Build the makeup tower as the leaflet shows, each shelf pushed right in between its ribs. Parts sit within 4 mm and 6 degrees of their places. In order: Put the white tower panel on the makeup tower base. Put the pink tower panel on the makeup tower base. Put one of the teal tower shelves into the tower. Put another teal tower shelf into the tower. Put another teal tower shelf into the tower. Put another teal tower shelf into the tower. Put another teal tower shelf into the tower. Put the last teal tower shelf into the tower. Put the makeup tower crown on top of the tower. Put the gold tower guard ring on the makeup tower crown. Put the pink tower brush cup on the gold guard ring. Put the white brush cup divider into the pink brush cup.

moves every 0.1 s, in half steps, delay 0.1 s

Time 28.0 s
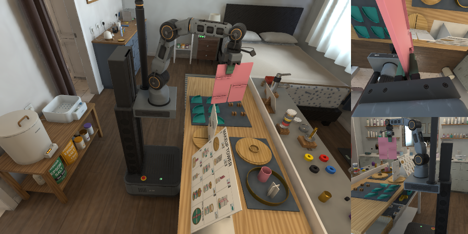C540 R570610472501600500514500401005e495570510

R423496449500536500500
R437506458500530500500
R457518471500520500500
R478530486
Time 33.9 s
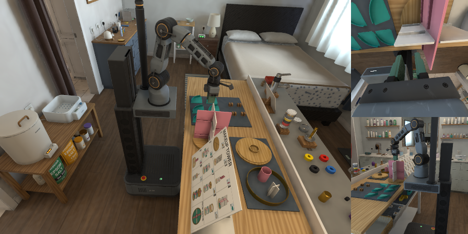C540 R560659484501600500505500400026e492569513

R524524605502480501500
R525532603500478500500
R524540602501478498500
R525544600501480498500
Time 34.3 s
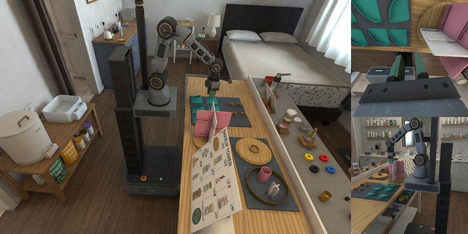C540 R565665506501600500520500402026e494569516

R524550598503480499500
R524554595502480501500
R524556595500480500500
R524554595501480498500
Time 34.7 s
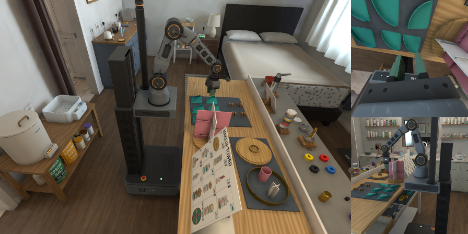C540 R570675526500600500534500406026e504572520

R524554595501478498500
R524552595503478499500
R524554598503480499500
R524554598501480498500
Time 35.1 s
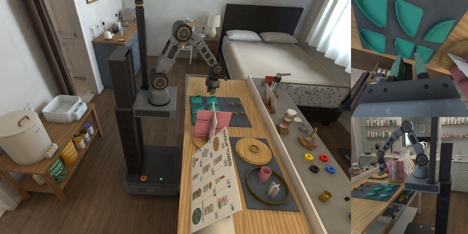C540 R573685543500600500546500411026e513575526

R524556595500480500500
R524556595500480500500
R524558595501480498500
R524558595501480498500
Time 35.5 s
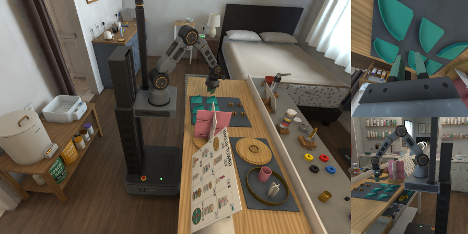C540 R578697565500600500560500420026e525586540

R522562586502482501500
R519566573502484501500
R514564552501488498500
R507554526501494498500
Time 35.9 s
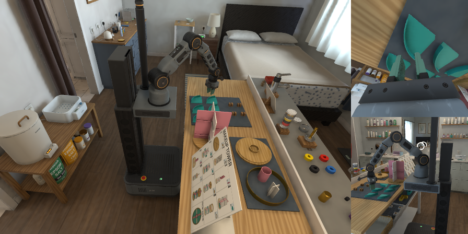C540 R582710580500600500568500427026e533598550

R503538507
R501520498
hold
R502502501
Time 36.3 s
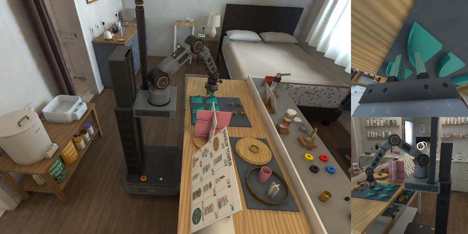C540 R582715581500600500569500427026e535601552

hold
R500500500
hold
hold
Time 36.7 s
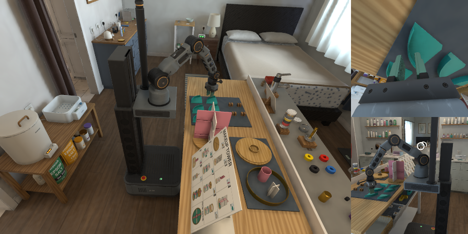C540 R582715582500600501569500427026e535602552

hold
R498512499
R496522499
R497530501
R498532499
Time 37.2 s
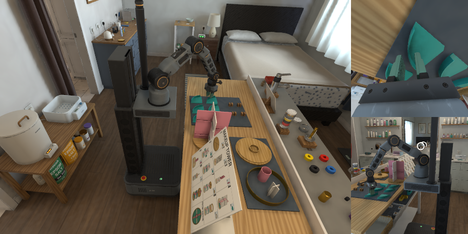C540 R582718581500600501569500427026e535603552

R500526500
R500518500
hold
hold
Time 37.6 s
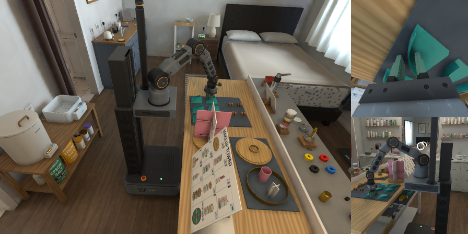C540 R582723582500600501569500427026e537606553

hold
R498500499500500500474
hold
hold
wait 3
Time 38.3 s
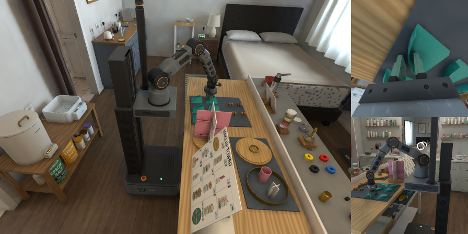C540 R581723581500600501569500427013e537606553

hold
hold
R500490500
R500470500
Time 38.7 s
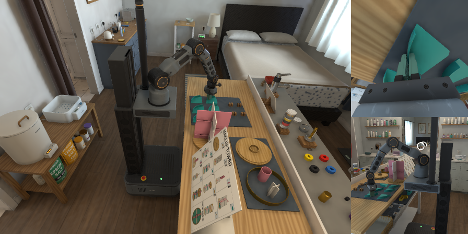C540 R581723581500600501569500427004e537606553

R502454489500504500500
R503448473500512500500
R504458443500526500500
R506472411500542500500
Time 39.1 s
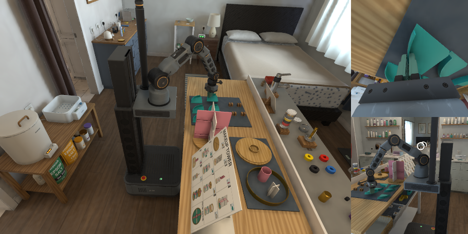C540 R582714578501600501564500424004e534599548

R507486385499552502500
R508492376499558502500
R507496373500560500500
R508498371500560500500
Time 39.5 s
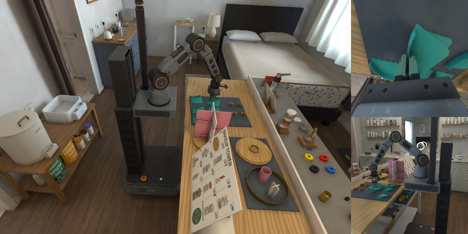C540 R583711558500600501537501407004e535594539

R510500370500560500500
R510500370497560501500
R508500371497560501500
R508500371500558500500
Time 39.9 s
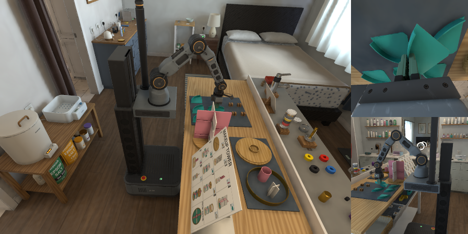C540 R586711531500600501494501400004e536592524

R510500370500560500500
R510500370499560502500
R506500375497558501500
R501500379498556499500
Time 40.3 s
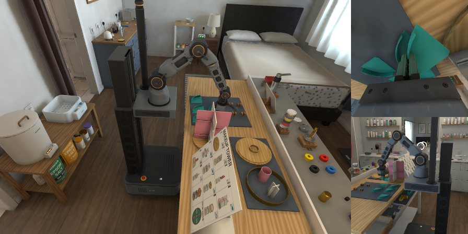C540 R588711504500600501453501412004e537594510

R495498399498546499500
R491500430500534500500
R490500460499520502500
R495500482499510502500
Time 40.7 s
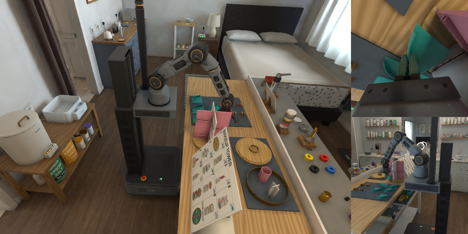C540 R587711482500600501425501434004e536596498

R500498493
hold
R500500500
hold
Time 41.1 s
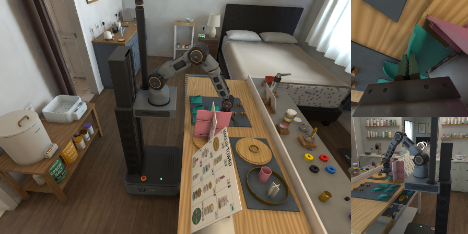C540 R587711481500600501423500436004e536596498

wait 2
R497500498
R493498496
R490498493
R489500491
R489500491
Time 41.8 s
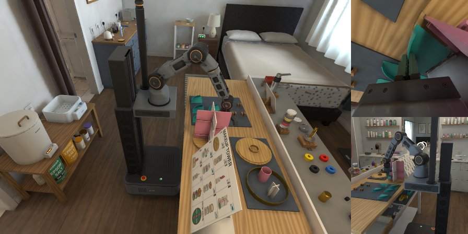C540 R585711480500600501423500436004e535595497

R491500492
R490500493
R488502492
R489504491500500500500
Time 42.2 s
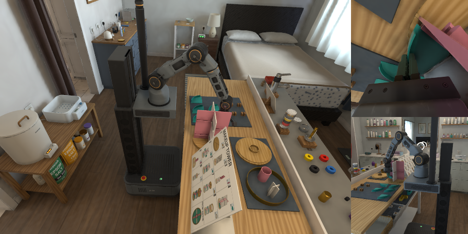C540 R584710478500600500423501436004e534594496

R488504492
hold
hold
R497502498
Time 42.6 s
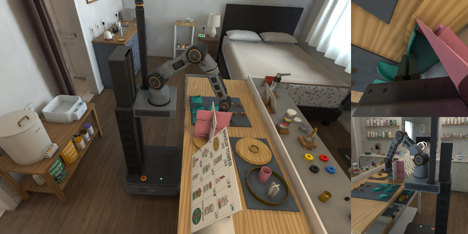C540 R583711477501600500424501435004e534594496

R498502499
hold
hold
R498502499
hold
hold
R498502499502500501522
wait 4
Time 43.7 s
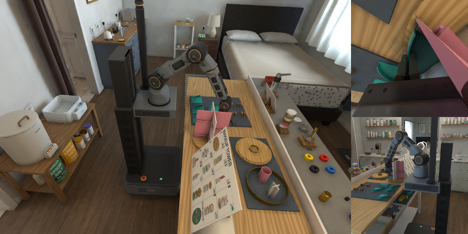C540 R582711477500600500424500435010e534594496

hold
hold
hold
R500490500
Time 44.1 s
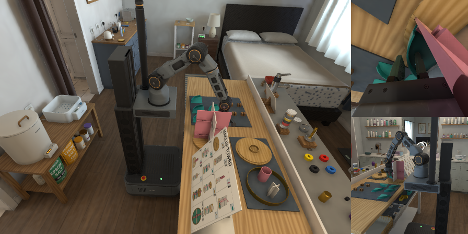C540 R582711477500600501424501436026e534594496

R500470500
R501454506500504500500
R507448514498508499500
R514458533500520500500
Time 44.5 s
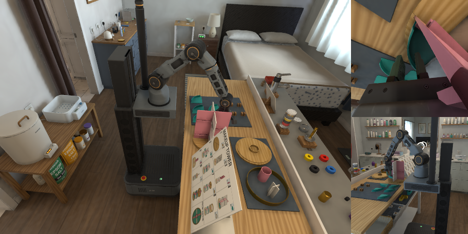C540 R583703478500600501422501438026e530590498

R520478561500536500500
R508496587500550500500
R485504605500560500500
R460508611500566500500
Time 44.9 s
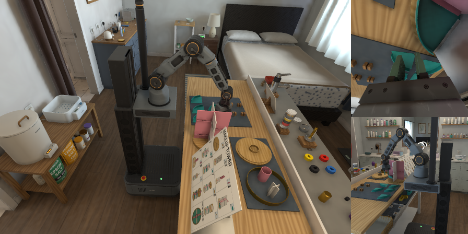C540 R584700495500600500406500466026e529587507

R444512607500568500500
R436514604501566498500
R433512605501566498500
R432512603502568501500
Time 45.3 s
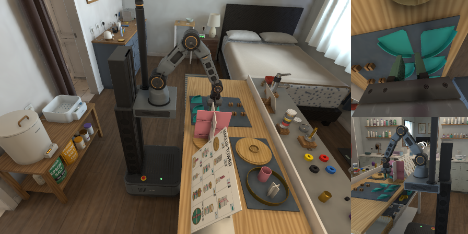C540 R573703514501600500400501507026e526583515

R433514605502568501500
R435516601502566501500
R435516598501564498500
R444520585501556498500
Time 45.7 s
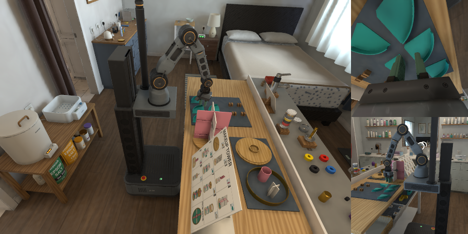C540 R557706537501600500418501557026e521580528

R457528565502544501500
R474536540502528501500
R488540518502514501500
R496532507
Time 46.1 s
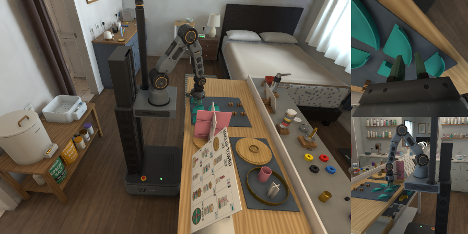C540 R550712547501600500432501573026e522582535

R499518502
R500506500
R500502500
hold
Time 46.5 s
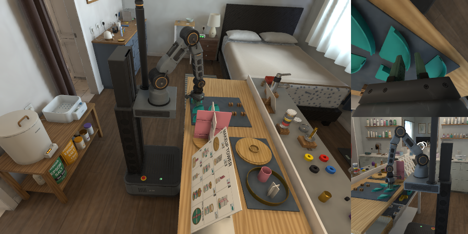C540 R550715547500600500433500574026e525585537

hold
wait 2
R501510498
R499522497
R500532500500502500500
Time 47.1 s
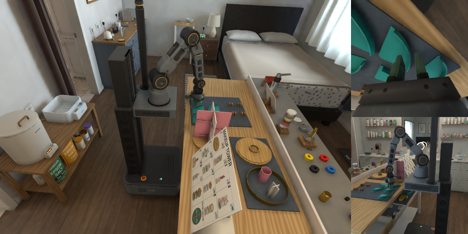C540 R550718547500600500433500574026e527587537

R500532500
R500526500
R500518500
hold
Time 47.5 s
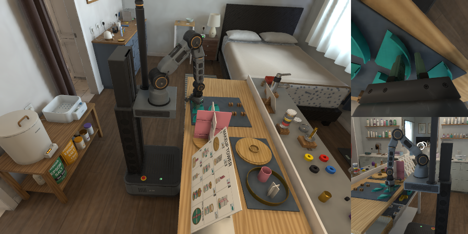C540 R550723547500600500433500575026e531591539

hold
hold
R498500499500500500474
hold
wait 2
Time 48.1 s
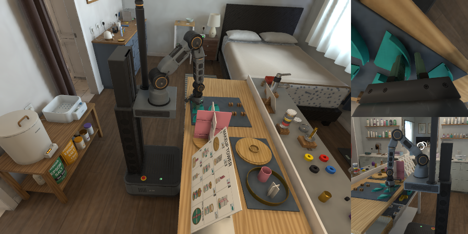C540 R550723547500600500433500575023e532591539

hold
hold
hold
hold
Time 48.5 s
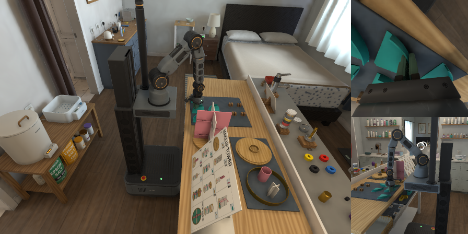C540 R550723547500600500433500575004e532591539

R500496500
R500482500
R501462496500498500500
R501436484500494500500
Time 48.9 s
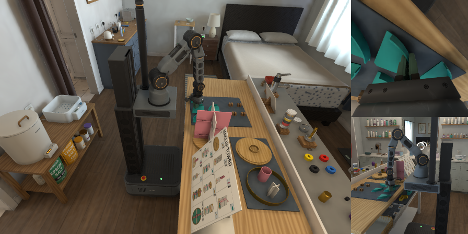C540 R550720547501600500433500574004e529588538

R502418468500488500500
R501412448500480500500
R498414434500472500500
R494414426499468502500
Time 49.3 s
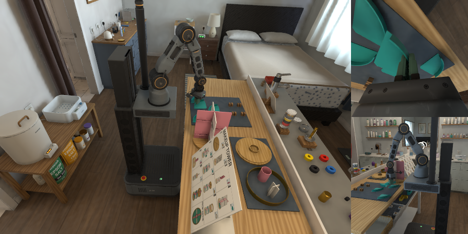C540 R550702537501600501424500565004e514576527

R490414424497468501500
R489416423497468501500
R485420421499468502500
R479422419499468502500
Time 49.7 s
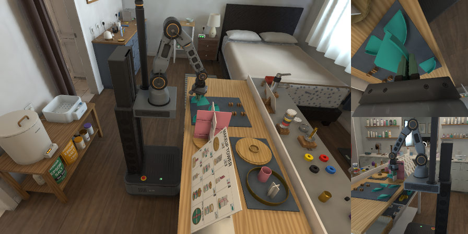C540 R548685521501600501411500545004e494569519

R475424419497466501500
R471428416497464501500
R468432414499464502500
R466438410499466502500
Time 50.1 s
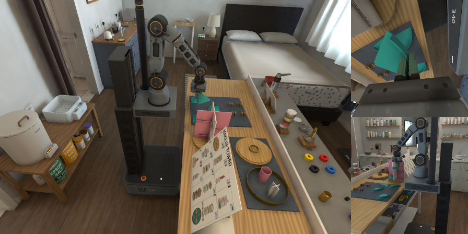C540 R543671507501600501403501525004e481568518

R464442406499466502500
R464450402499466502500
R466458399499468502500
R470470394499470502500
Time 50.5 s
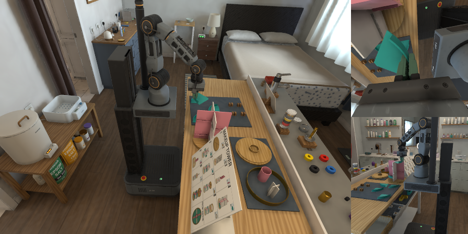C540 R536660487501600501400501501004e472568523

R475478390499470502500
R477486386497472501500
R480494386497472501500
R482506385500468500500
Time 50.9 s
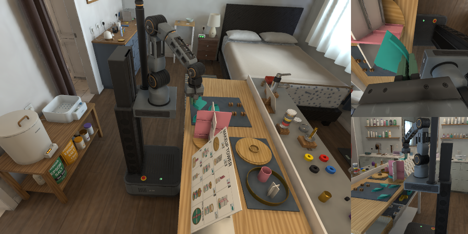C540 R531655465501600501402501481004e478568521

R486518390500466500500
R491534408499464502500
R496550430497460501500
R505574456498460499500
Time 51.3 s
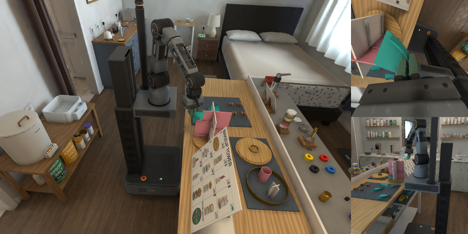C540 R529661443500600501411501454004e488569504

R514592476498464499500
R523604494500472500500
R529610503500480500500
R532612507500488500500
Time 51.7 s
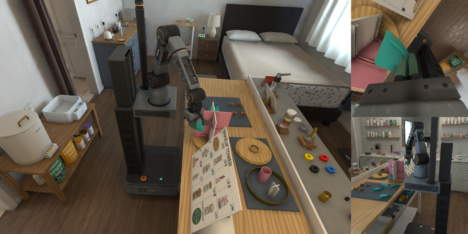C540 R532679440500600501422501437004e495573495

R533610508498494499500
R535608509
R533600508501502498500
R526576505501504498500
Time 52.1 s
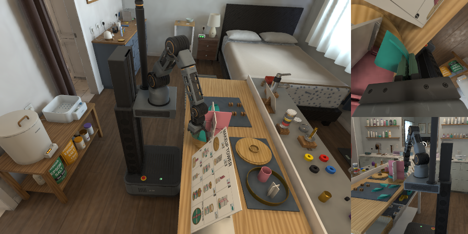C540 R539704442500600501424500435004e509585480

R518550502
R509526501498502499500
R504512501
hold
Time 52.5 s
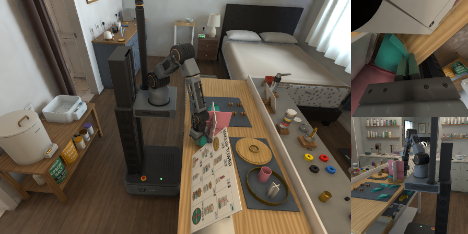C540 R542711442501600500423501436004e513589477

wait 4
R503500499
R506500502
R509500504
R512500508
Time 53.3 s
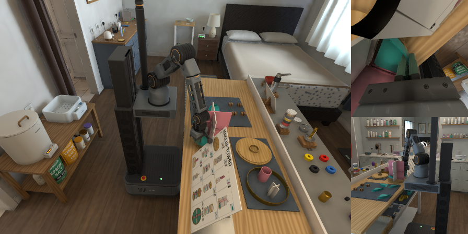C540 R543711443501600500423501436004e513589477

R511500509
R509500508
R509500508
R509502508
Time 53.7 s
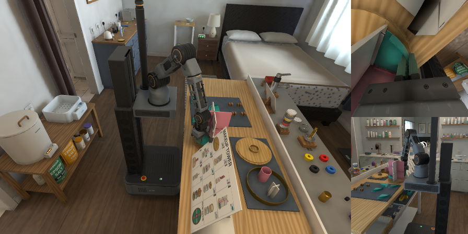C540 R545711444501600500423501436004e515589478

R511502509
R511502509
hold
hold
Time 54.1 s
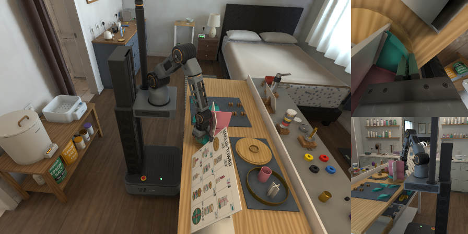C540 R546711445500600501423501436004e515589478

R502502501
R500500500
hold
R500500500
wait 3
R500502500500500500522
hold
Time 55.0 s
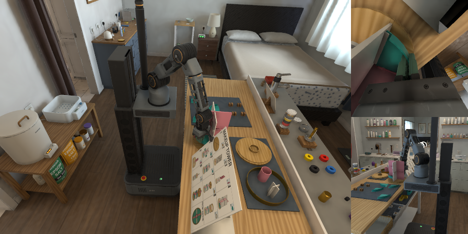C540 R546711446501600501423501436004e515589478

hold
hold
hold
hold
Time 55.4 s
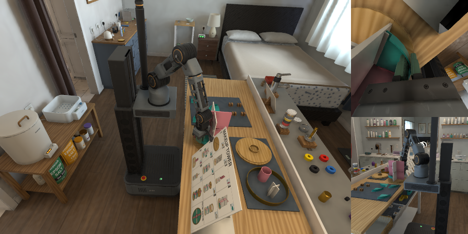C540 R546711446501600501423501436019e515589478

hold
hold
R500488500
R500470500
